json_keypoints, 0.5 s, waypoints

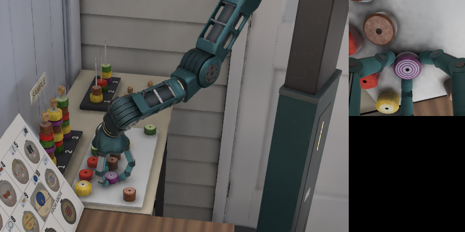R 271 420 26, 0 0 -100, -91 42 0, 41, tips 0 -28 152, 25 14 153, -25 14 153. Base. Camera -451 1400 894, 42 -77 -48, -86 -51 6
{"arm": {"points": [271.4, 419.2, 145.6, 299.0, 407.1, 25.6, 243.9, 432.4, 25.7], "thumb": [0.0, -28.4, 152.5], "index": [25.1, 14.5, 152.6], "middle": [-24.8, 14.3, 152.8]}, "base": [0.0, 0.0, 0.000]}

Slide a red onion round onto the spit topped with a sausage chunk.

{"arm": {"points": [271.1, 418.2, 151.6, 290.5, 409.7, 31.6, 251.9, 427.4, 31.6], "thumb": [0.0, -21.5, 149.9], "index": [17.3, 10.0, 149.6], "middle": [-16.0, 8.9, 149.4]}, "base": [0.1, 0.0, 0.000]}
